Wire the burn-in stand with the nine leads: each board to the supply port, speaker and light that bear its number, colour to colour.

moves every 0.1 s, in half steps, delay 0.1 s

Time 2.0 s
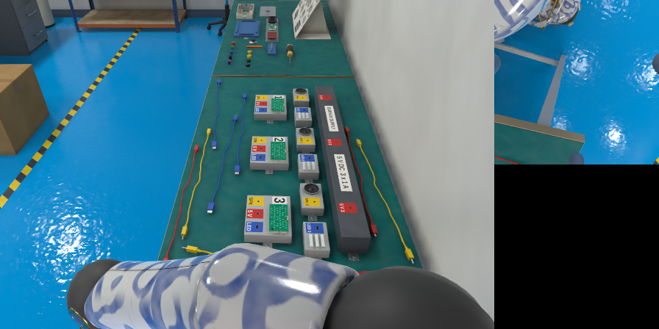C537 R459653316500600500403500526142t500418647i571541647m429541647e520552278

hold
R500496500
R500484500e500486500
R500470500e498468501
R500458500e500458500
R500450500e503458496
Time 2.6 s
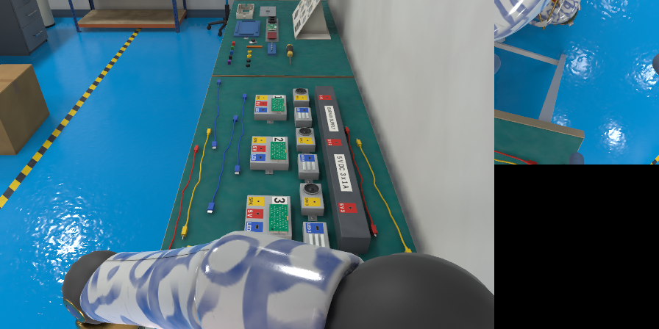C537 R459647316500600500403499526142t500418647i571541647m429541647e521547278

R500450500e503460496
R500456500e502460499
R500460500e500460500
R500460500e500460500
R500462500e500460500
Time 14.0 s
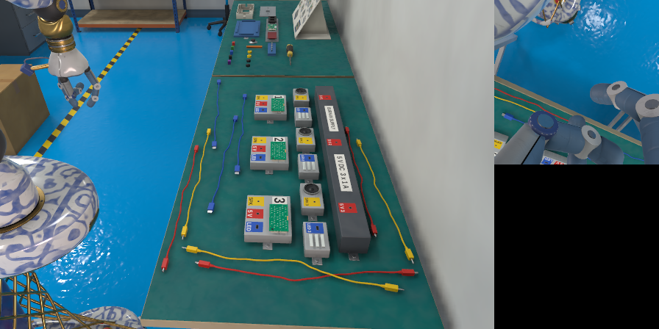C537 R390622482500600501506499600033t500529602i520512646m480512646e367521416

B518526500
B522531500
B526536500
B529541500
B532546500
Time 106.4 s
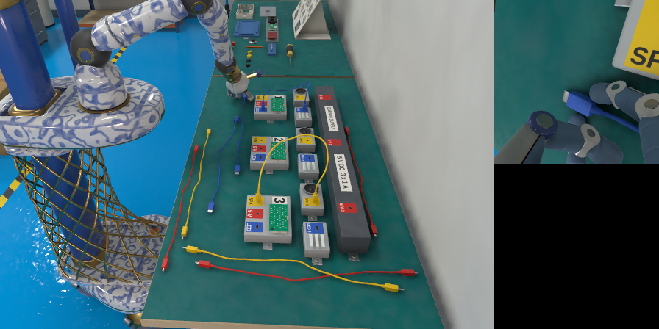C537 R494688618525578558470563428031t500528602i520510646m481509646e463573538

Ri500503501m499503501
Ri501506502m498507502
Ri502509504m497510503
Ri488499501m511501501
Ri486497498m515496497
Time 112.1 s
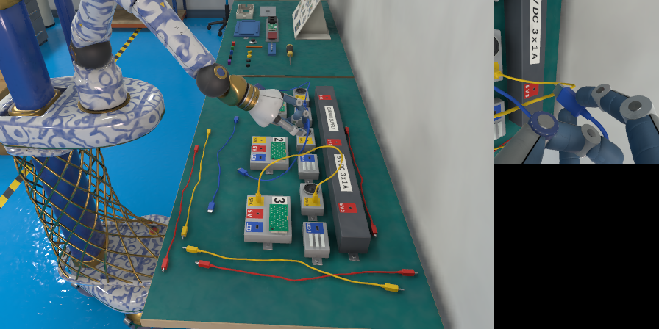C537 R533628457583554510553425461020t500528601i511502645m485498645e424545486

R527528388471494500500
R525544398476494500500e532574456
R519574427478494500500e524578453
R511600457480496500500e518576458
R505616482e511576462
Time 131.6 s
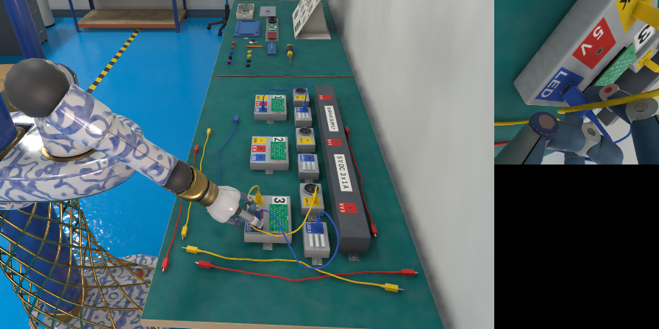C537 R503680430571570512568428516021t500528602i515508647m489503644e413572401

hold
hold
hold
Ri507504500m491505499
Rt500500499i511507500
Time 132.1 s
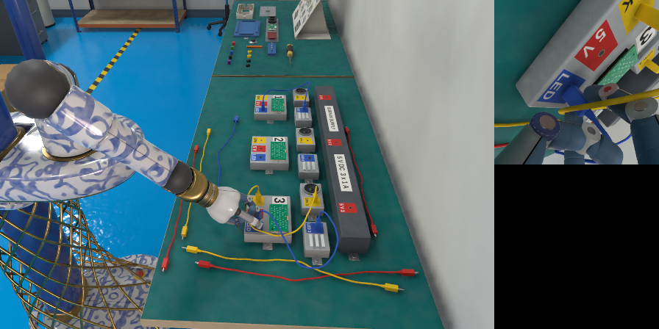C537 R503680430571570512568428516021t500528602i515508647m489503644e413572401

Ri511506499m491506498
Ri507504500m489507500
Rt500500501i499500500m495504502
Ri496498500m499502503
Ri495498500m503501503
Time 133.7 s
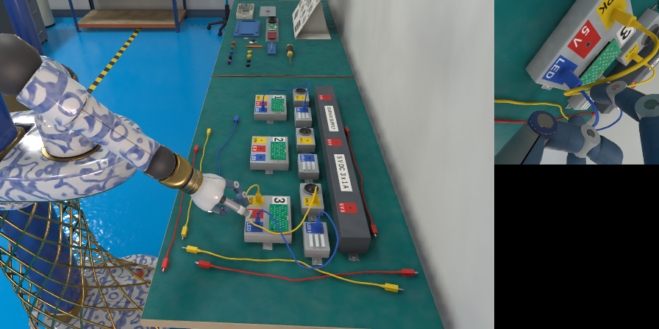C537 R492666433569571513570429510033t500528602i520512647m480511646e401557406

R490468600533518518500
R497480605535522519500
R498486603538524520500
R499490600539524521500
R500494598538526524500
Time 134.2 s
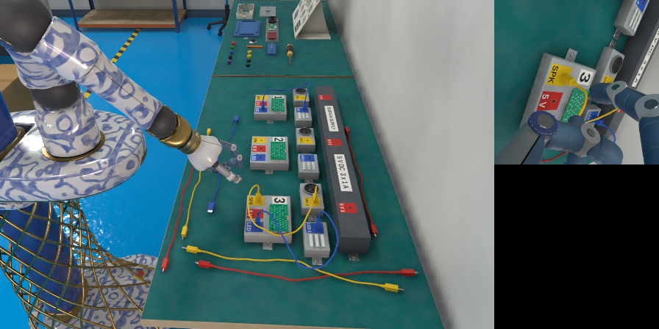C537 R489659461560576524579445474033t500528602i520512647m480511646e410548417

R499496596537526527500
R499496596535528528500
R500496593536528529500
R500498593535528532500
R499500591532530531500
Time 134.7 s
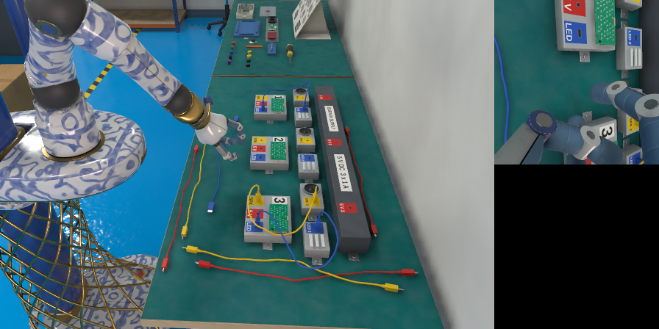C537 R488659485549580535578477442033t500528602i520512647m480511646e420546426

R499500591531530532500
R498502589531530534500
R498504589530530535500
R499504591526530536500
R500508593524530537500
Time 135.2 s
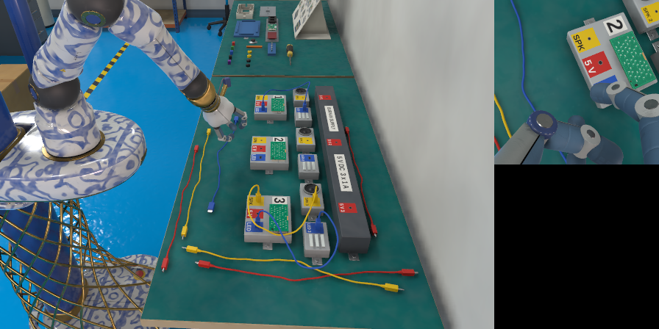C537 R487659513533581548555524420033t500528602i520512647m480511646e435546444

R499512596523530535500
R499514596522528536500e534504595
R499522596519526535500
R499528600516526534500
R499542596514526535500
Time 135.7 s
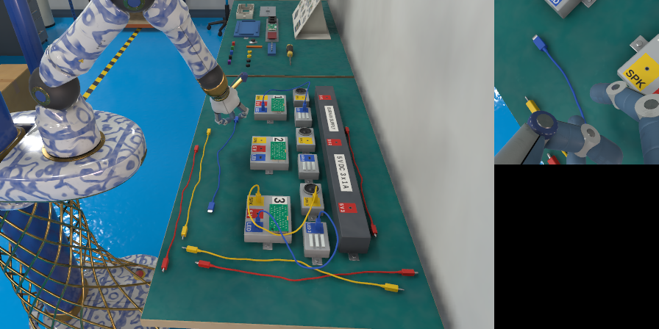C537 R486664540519580557518554418033t500528602i520512647m480511646e445550468

R500552593513522532500
R500558580510518526500
R500556562507514519500
R503544539502508510500
R502530519501502502500
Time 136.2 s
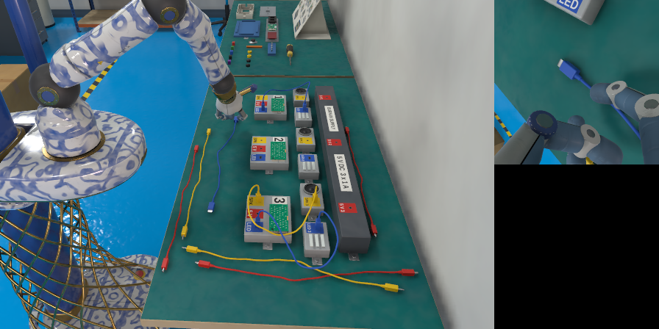C537 R485678562509578562489563423033t500528602i520512647m480511646e455564483

R502514508
hold
hold
hold
R502506514500496500500
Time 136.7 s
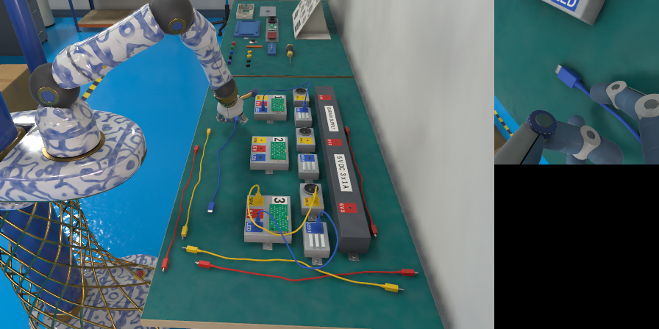C537 R485681564509578562489563423033t500528602i520512647m480511646e456567483

R503512530500492500500
R504514536500490500500
R506512531500492500500
R506514526500494500500
R503518521
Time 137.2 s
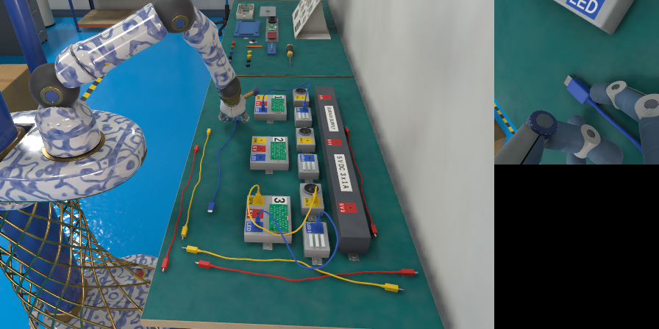C537 R486685572504578563494563422033t500528602i520512647m480511646e455570494

R502520513
R500518504
R500512500
Ri501503501m501502501
Ri501507502m501506502
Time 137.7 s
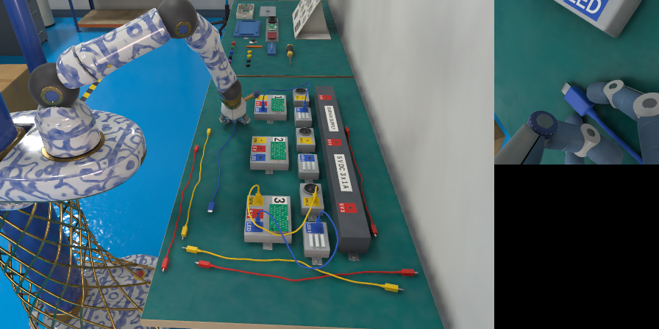C537 R486688573504578563495563422031t500528602i519508646m480508646e457573495

Ri502510503m502509503
Ri488500501m512501501
Ri484497498m516497497
Ri483498496m518497495
Ri480497492m521496491
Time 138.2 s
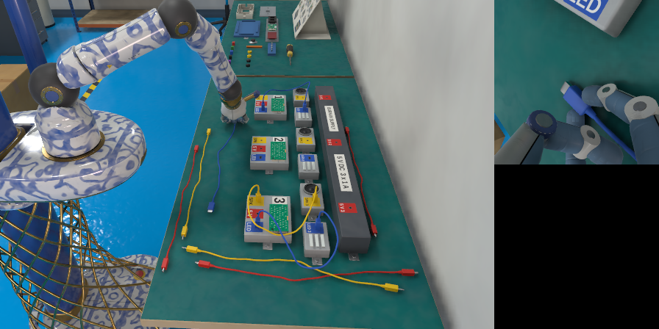C537 R486688573504578563495563422022t500528602i513506647m486506647e457574495

Ri478497490m522496489
Rm521497490
hold
hold
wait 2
Ri482493489m518493489
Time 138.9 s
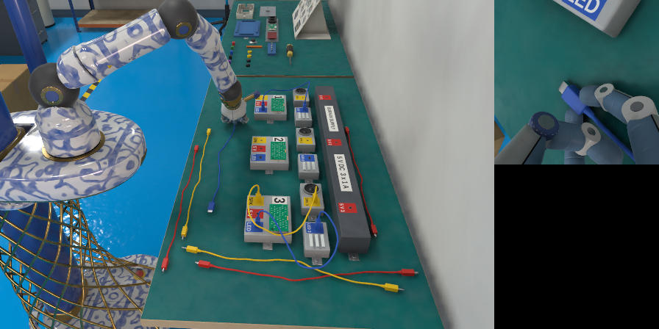C537 R487688573504578563495563422021t500528602i513505647m487505647e457574495

Rm519492489
hold
Rm518496490
Ri482497491
Rt500500499
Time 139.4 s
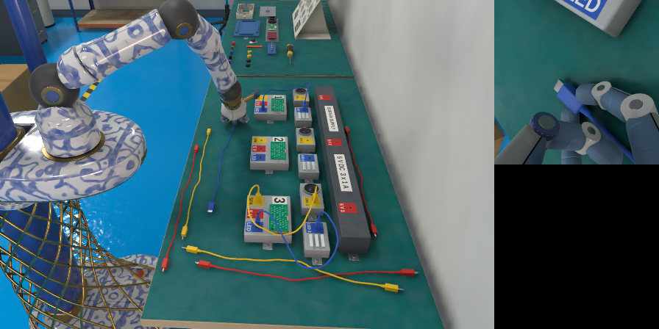C537 R486689573504578563495563422020t500528602i513500645m487500645e457574495

Ri482497490m517497491
hold
hold
hold
R500486500
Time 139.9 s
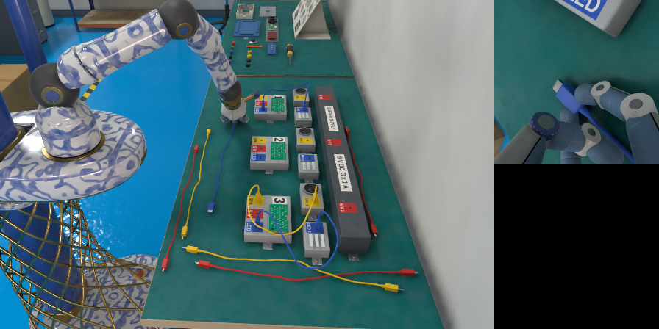C537 R486689573504578563495563422020t500528601i513499644m487499645e457574495

R502468499501500497500
R507444492498498492500
R514426482495494485500
R525418468489486472500
R536420454484480461500
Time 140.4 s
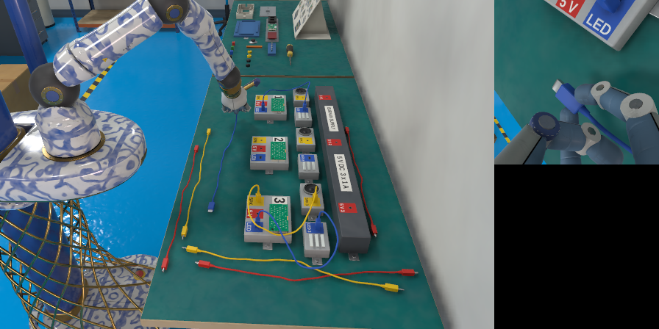C537 R490673569511579560507560420020t500528602i513499644m487499645e450560493

R542432445479476455500
R549448439475476452500
R551466438473474453500
R551478438469474453500
R549486439465474455500
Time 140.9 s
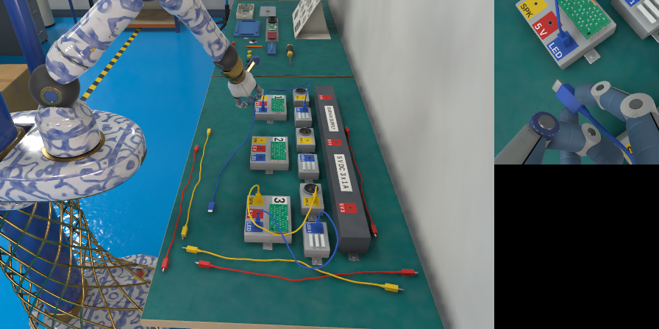C537 R504660553534582546547528416020t500528601i513499644m487499645e442549487

R549488439463474455500
R547494440461474459500
R547498440459474460500
R548500442455476461500
R549502439454478464500
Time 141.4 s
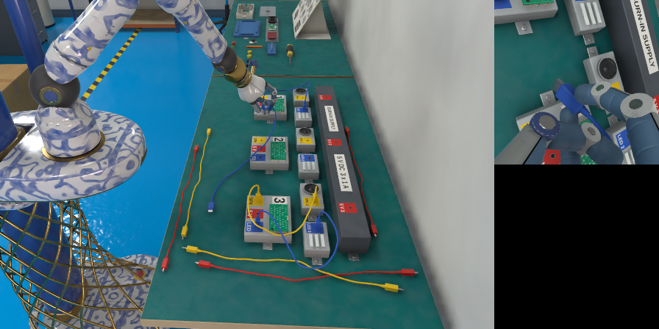C537 R518659536557577528567475430020t500528602i513499644m487499645e441547488

R550502441452478468500
R551504438450480468500
R552506436448480469500
R554510432448482474500
R557518429448486478500e520538533
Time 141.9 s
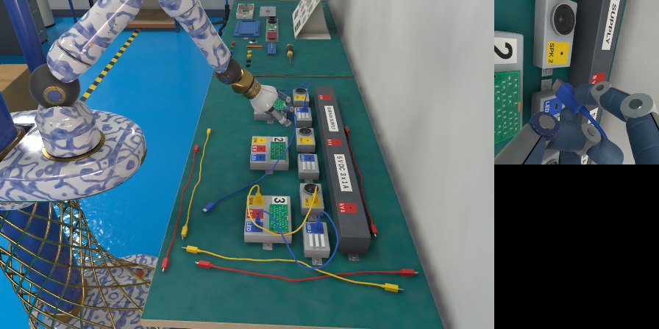C537 R533660518575566507564431467020t500528601i513499644m487499645e443552497

R557526429449488480500e528550531
R547542440457490483500e532560531
R533554458467492487500
R518550478481496493500
R506538493
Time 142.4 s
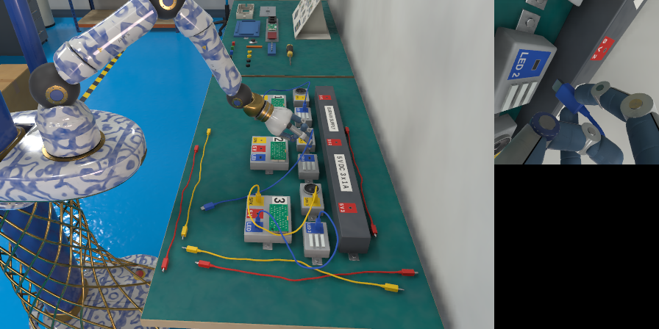C537 R545670505583555493556417500020t500528602i513499644m487499645e450566503

R499518498
R497506499
hold
hold
R499508503498502496500
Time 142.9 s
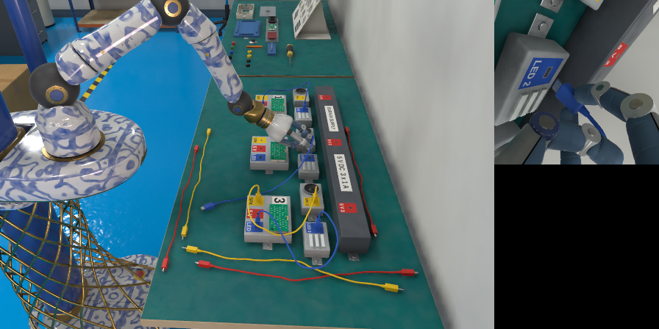C537 R544673504583555493555417500020t500528601i513499644m487499645e451568503

R498514505497502493500
R498514505
R500512500499500498500
R499512498
R500512500
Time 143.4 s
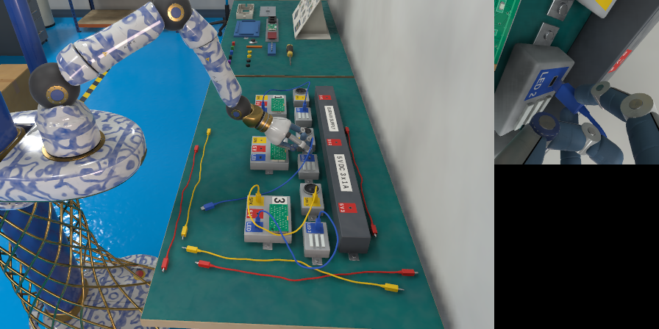C537 R544677505585552491552415501020t500528602i513499644m487499645e452573506

R500512500
R499514498
R499518498
R498518501
R498516501
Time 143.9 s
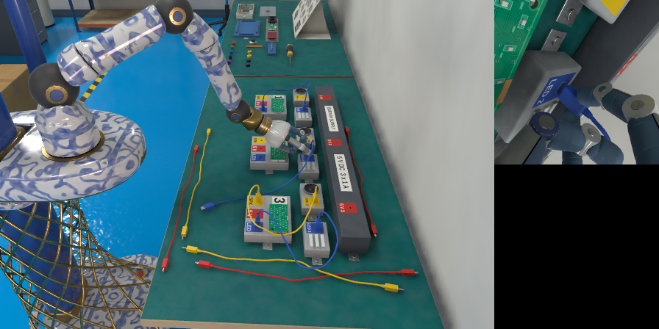C537 R544678505585552491552415501020t500528601i512503645m486502645e453574506

hold
hold
hold
Rt500500501i501501498m500501498
Rt500501500i509505499m491505499
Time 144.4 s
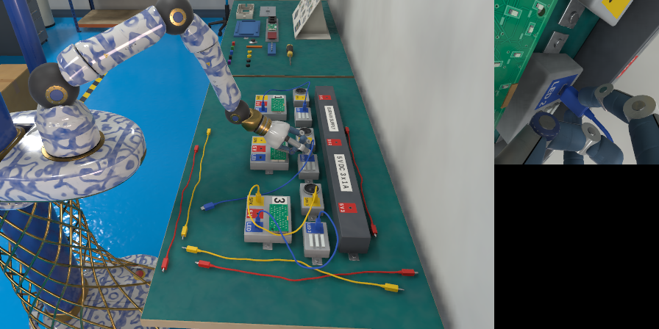C537 R544679505585552491552414501021t500528602i513504644m486504645e453575506

Rt500500499i510505498m490505498
Rt500500499i510505498m490505498
Ri506505501m496504501
Rt500500501i500503503m501503503
Ri497501504m504501503
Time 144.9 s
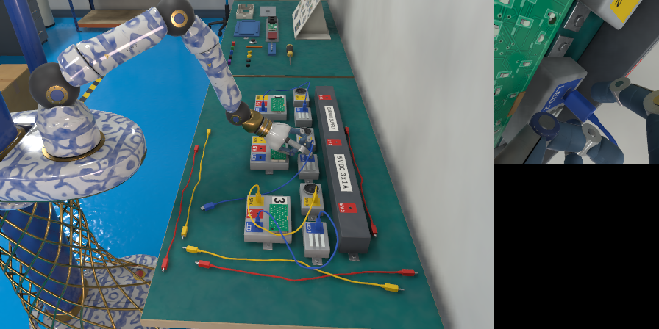C537 R544680505585552491553415501037t500528601i524511644m476511645e453576506

Rt500500501
Rm503500500
hold
Ri499500500
hold
R500498500
R499488498500500504500
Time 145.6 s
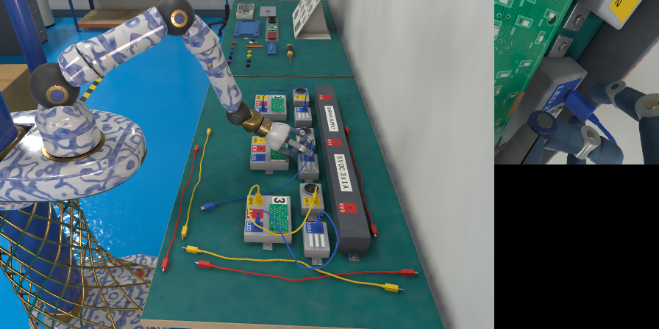C537 R544680505585552491553415501033t500528602i520511646m480511646e453575506

R499480498502500508500
R499476498502500510500
R499476498500500509500
R499484498501500506500
hold
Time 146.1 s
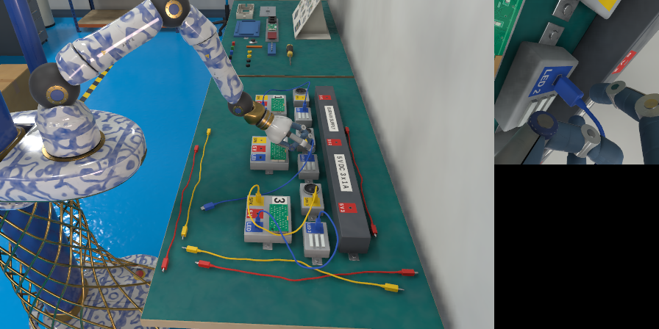C537 R543675505581558492558419500033t500528602i520511646m480511646e451569504

hold
hold
Ri490495500m509495500
Ri485492496m514492496
Ri485492495m515492496
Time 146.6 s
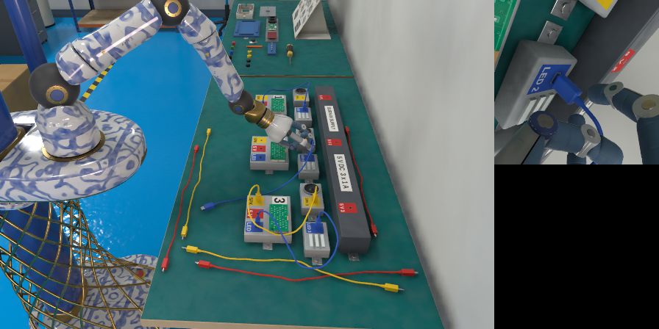C537 R544675505581559492559419500023t500528602i513507646m487508646e451569504

Ri487492494m514492494
Ri486492493m515492493
Ri484492491m515492492
Ri484494491
Rm514495492
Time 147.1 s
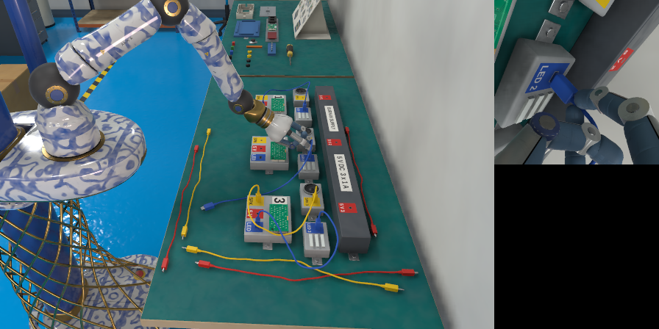C537 R544674505581558492558419500013t500528602i508501644m492502644e451569504

Rt500500499
Ri484496491
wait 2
R500512500
R500518500
R501522497
R503522496t500500501
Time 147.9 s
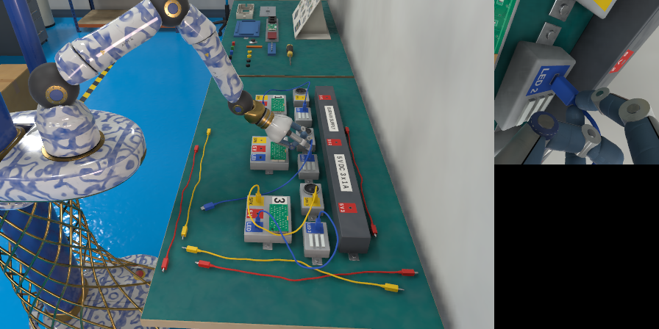C537 R544675505581558492558418500014t500528601i508504645m492504645e451569504

R503524496i485491490m515492491
R503522496m515493491
R500532496t500500499i484492491
R498542496
R499540498i484490490
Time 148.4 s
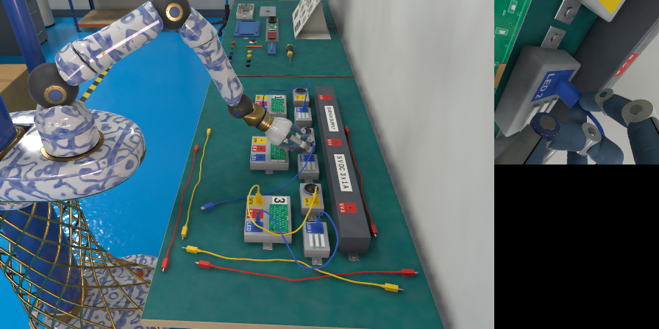C537 R543678505582556492557418500020t500528601i509510646m491509646e453572504

R501534497
hold
hold
Rt500500501i499498498m501498498
Ri511506499m490505498
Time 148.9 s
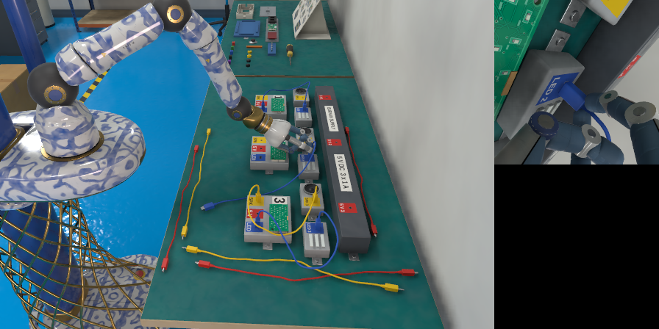C537 R543679505582556492556417500024t500528601i509514646m491513646e453573504

Ri510504498
Ri515500500m487499499
Ri514496502m484499501
Rt500500499i503496502m496498502
Ri497496501m502498502
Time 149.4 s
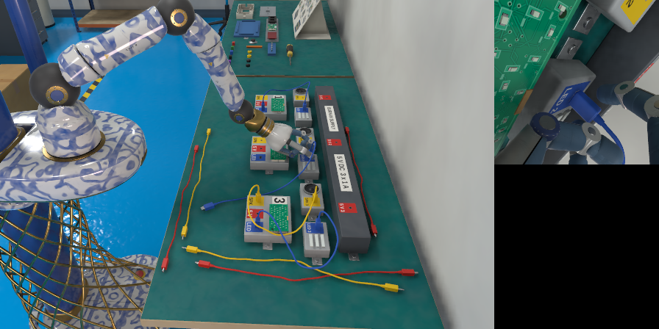C537 R544682504581558492559419500042t500528602i525516646m475515644e454575504

Rt500500501m506497501
Ri496497500m504497501
Rt500500501
hold
Rm501499500
R498498501
R494490501
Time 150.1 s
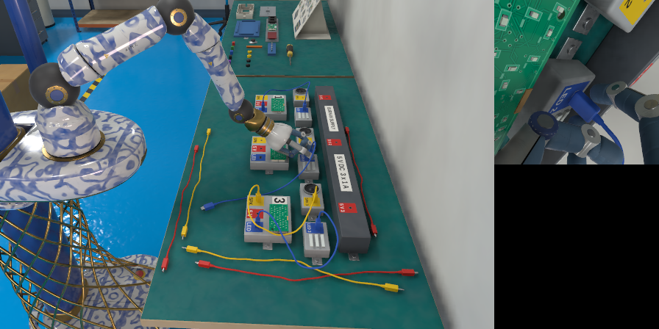C537 R544682505581559492559419500033t500528602i520512647m480512647e454574505

R485476501
R468454498500500504500
R455434493500500513500
R445424477500498529500
R440424462502496541500
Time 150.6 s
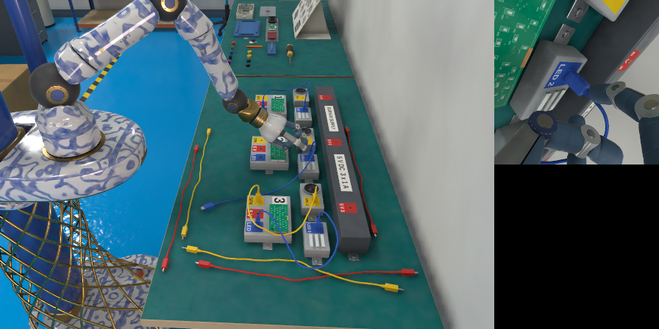C537 R535671504576564492564423500033t500528603i520512647m480511647e445558502

R435440451503492549500
R430458447502488556500
R431474444499484558500
R433484448499482558500
R435492447495480560500
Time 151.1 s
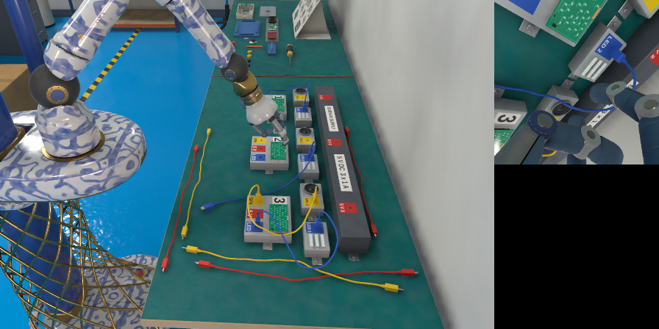C537 R516659491540592499591460509033t500528602i520511647m480511647e435544495

R435498447491478560500
R438502449488478559500
R438508449485478558500
R438518449484480559500
R439528451484482559500
